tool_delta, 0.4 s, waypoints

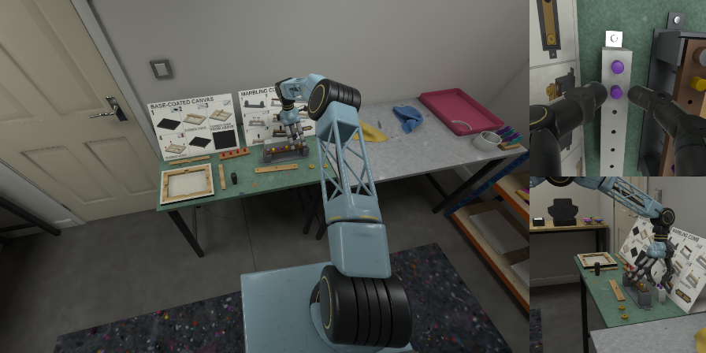R 150 873 952, 19 98 -5, 22 -9 -97, 20, tips 0 -23 176, 30 123 159, 0 21 178, -30 125 157. Camera 955, 0 80 60, 100 0 0

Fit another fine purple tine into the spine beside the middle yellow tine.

R499499504500500500498t500503500i500502499m500498500r500500501
